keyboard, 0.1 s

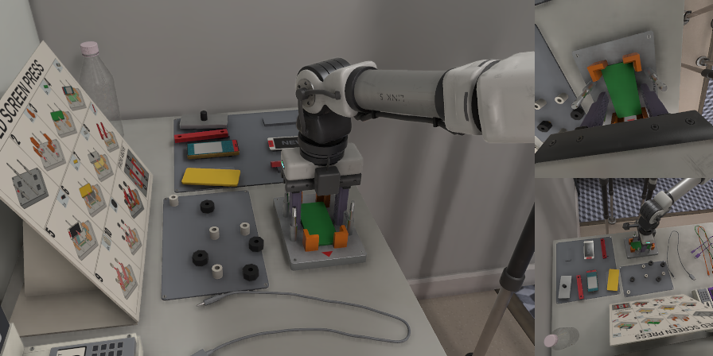R 78 492 598, 0 100 0, 99 0 16, 57. Base. Camera 1268, 0 57 82, 100 0 0

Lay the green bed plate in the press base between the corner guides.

> r1
